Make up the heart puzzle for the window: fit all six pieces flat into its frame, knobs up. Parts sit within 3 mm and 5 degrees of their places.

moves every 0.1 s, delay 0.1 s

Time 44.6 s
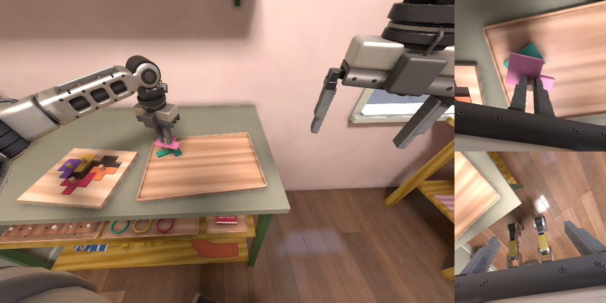C543 R552544306500600500595500468110e605501259 L446590358500600506597502474013e395544301

L448500488501494500500
L448500488501494500500
L448501487501495500500
L449503488501495500500
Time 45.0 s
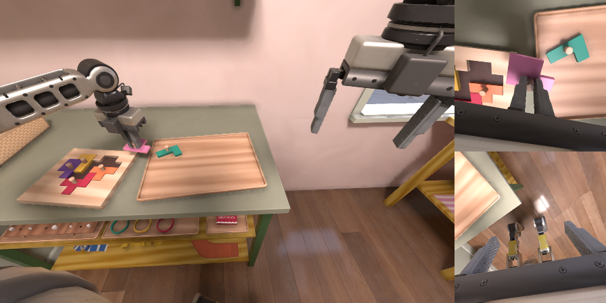C543 R552544306500600500595500468110e605501259 L423590353499600507599502483013e383538286

L453507490501494500500
L464514492501495500500
L476519494501496500500
L487518497502498501500
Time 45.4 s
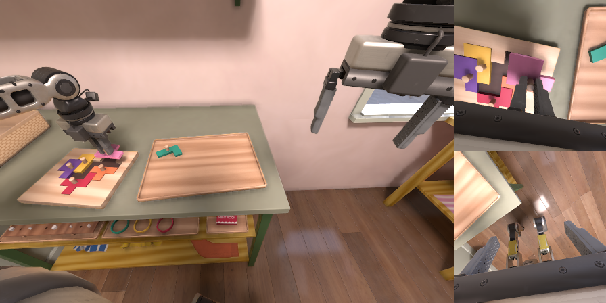C543 R552544306500600500595500468110e605501259 L405595349499600509600502491013e379532276

L495514500
L499507500
L500502500
hold
